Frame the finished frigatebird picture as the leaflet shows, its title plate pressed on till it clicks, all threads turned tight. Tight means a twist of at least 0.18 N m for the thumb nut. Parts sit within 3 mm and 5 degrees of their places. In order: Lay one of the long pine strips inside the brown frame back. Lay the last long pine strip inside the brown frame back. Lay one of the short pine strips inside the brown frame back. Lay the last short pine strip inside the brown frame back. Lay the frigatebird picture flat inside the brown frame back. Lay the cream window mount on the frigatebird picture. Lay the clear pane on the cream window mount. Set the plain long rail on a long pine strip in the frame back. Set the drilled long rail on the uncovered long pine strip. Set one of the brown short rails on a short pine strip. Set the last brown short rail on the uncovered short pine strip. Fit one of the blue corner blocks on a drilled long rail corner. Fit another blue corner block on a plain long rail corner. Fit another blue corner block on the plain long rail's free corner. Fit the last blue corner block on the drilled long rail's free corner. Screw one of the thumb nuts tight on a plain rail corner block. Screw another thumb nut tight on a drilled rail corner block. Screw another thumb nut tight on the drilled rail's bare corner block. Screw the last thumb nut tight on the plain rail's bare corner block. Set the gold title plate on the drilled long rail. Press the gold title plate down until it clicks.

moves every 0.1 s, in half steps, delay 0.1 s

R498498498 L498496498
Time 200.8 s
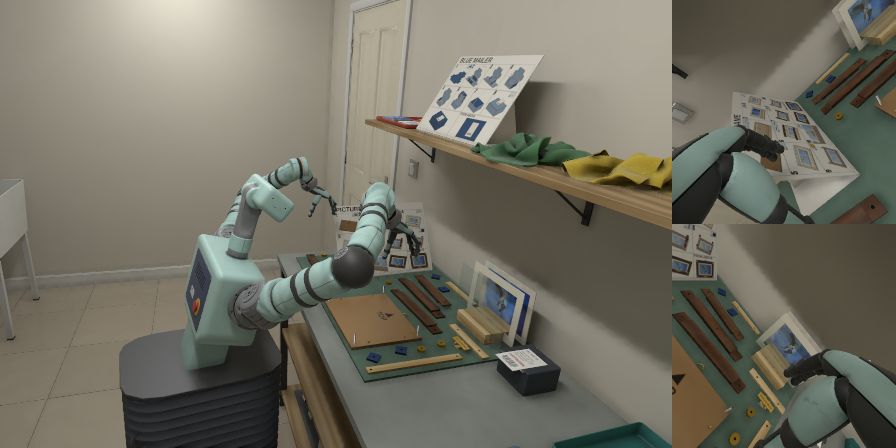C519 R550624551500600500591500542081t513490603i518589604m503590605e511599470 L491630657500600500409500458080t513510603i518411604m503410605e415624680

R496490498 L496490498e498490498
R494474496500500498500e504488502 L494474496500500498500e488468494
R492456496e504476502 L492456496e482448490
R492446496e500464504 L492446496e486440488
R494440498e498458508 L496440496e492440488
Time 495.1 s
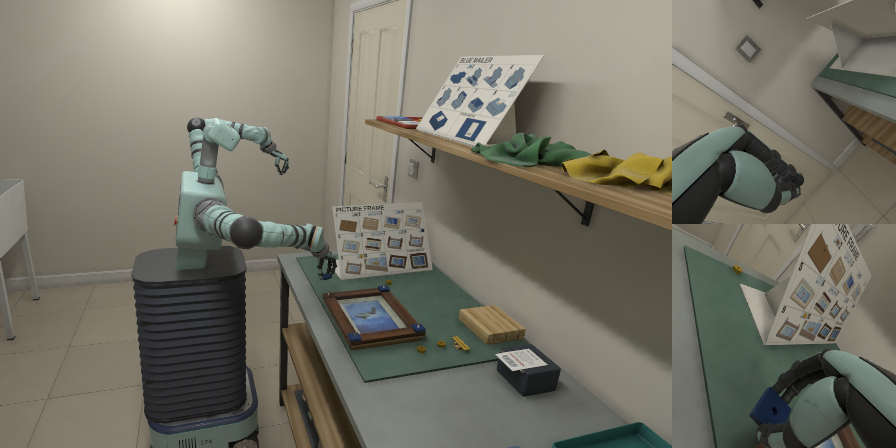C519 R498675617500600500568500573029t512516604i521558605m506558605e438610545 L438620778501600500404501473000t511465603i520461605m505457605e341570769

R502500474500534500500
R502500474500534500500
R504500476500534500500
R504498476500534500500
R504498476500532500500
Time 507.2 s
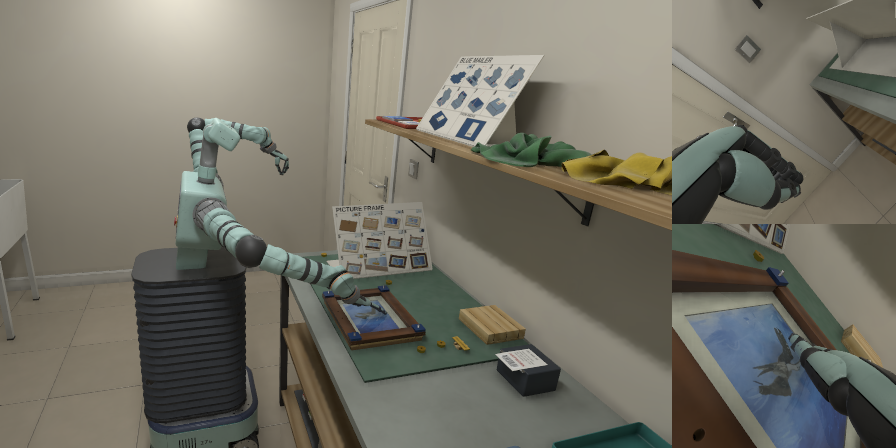C519 R528697576501600500589499545026t547587562i523621581m502630584e443625546 L438620778501600500404501473000t512464604i520459605m506457605e341570769

R496500508
R496498508m503498502
R496498508
Rm504497503
Rm504496504
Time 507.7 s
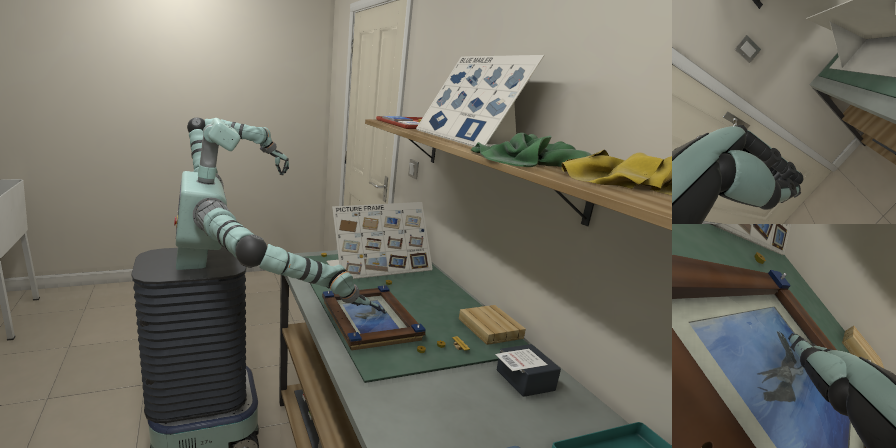C519 R528697578501600500589499545026t547587562i523621581m502630583e443625546 L438620778501600500404501473000t512464604i520459605m506457605e341570769

Rm504497504
hold
Rm503497504
R498504502m503496505
R498506502
R496508502
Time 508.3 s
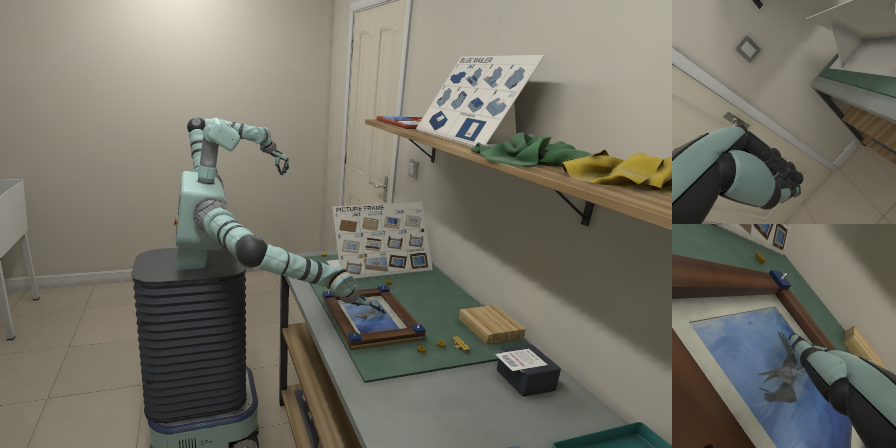C519 R528697578501600500589499545026t547587562i523621581m505630584e443625546 L438619778501600500404501473000t512464604i520459605m506457605e341570769

R496508502m501495505
R496508506
R496506508498498504500m501494506
R496506508
R496504508
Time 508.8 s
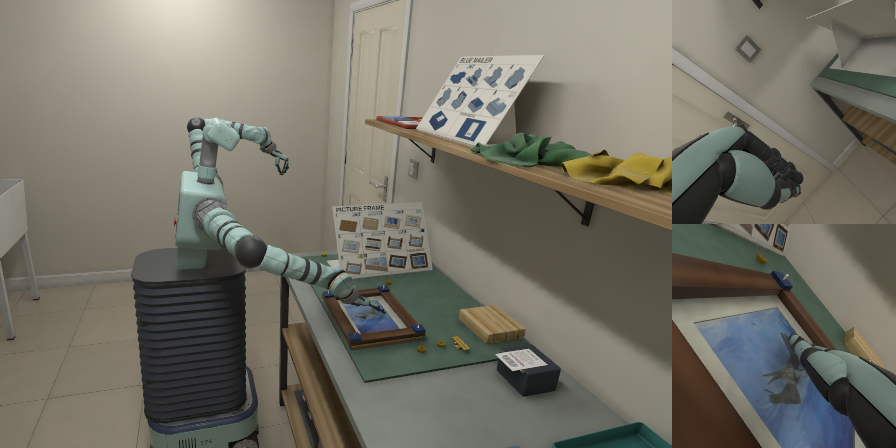C519 R527698579502600500589498545026t547587562i522621581m502631583e443625546 L438620778501600500404501473000t512464604i520459605m506457605e342570769

R494504510m504493508
R494504510i501499500m505492509
hold
Rm506494507
Rm507493508
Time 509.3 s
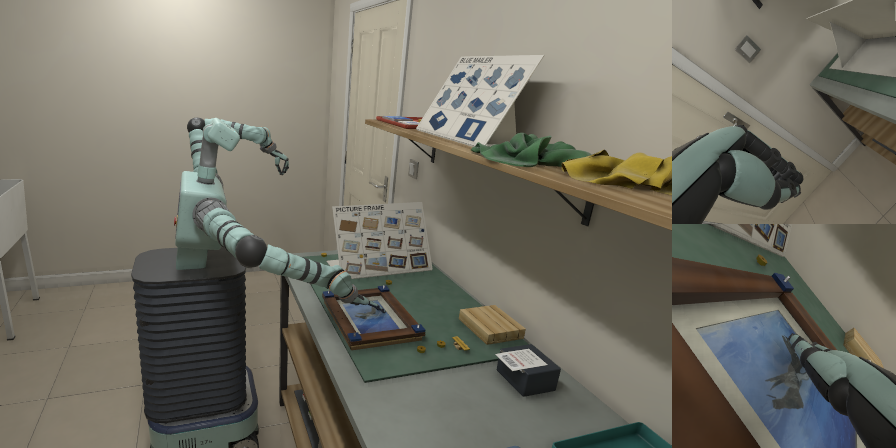C519 R527698580502600501589498545026t547587562i523620581m500630583e443625546 L438620778501600500404501473000t512464604i520459605m506457605e342570769

hold
Rm508493508
R496492502m509492509
R498476498
R498458498m508492508
R496442498m504495505
R496428500m497503497
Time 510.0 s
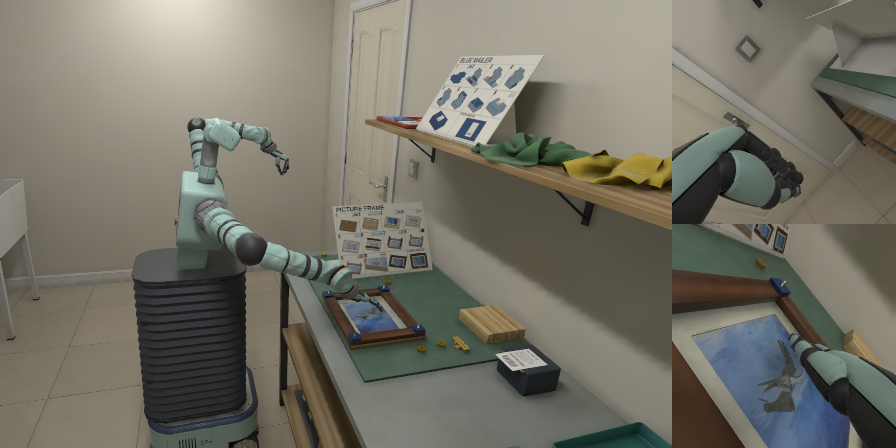C519 R527692580500600500589500546022t547587562i523620581m509623592e442621545 L438620778501600500404501473000t512464604i520459605m506457605e341570769

R498420500m495506494
R498432500m495506494
R498450502m497504496
R498472500
hold
